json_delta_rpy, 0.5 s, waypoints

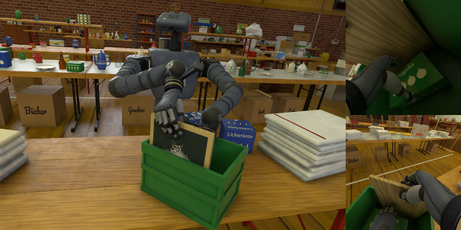R 762 -130 278, 43 29 -86, 68 -73 9, 6, tips 15 38 125, 24 59 125, 3 59 129, -13 60 122, -28 61 109. L 732 -57 90, 21 3 -98, -67 73 -12, 96, tips 16 16 122, 21 -106 124, 4 -106 125, -12 -106 121, -28 -105 102. Camera 1346 -298 571, -90 22 -37, 21 98 7

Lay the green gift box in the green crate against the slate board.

{"right": {"position": {"x": 0.4, "y": -0.2, "z": -1.5}, "rotation": {"roll": 0.1, "pitch": 0.1, "yaw": 0.0}, "grip": 0.00, "thumb": {"thumb_x": 1.8, "thumb_y": 28.8, "thumb_z": -12.5}, "index": {"index_x": -2.9, "index_y": -15.8, "index_z": -6.7}, "middle": {"middle_x": 1.1, "middle_y": -11.1, "middle_z": -4.8}, "ring": {"ring_x": 0.1, "ring_y": -0.5, "ring_z": 0.0}, "little": {"little_x": -0.2, "little_y": -0.2, "little_z": -0.1}}, "left": {"position": {"x": 4.9, "y": -4.9, "z": 1.0}, "rotation": {"roll": -1.3, "pitch": -1.5, "yaw": -0.6}, "grip": 0.70, "thumb": {"thumb_x": -0.9, "thumb_y": -31.4, "thumb_z": 6.1}, "index": {"index_x": -1.0, "index_y": 19.5, "index_z": 3.8}, "middle": {"middle_x": 0.0, "middle_y": 10.7, "middle_z": 1.1}, "ring": {"ring_x": 0.1, "ring_y": 9.0, "ring_z": -0.1}, "little": {"little_x": 0.1, "little_y": 7.3, "little_z": 3.7}}}
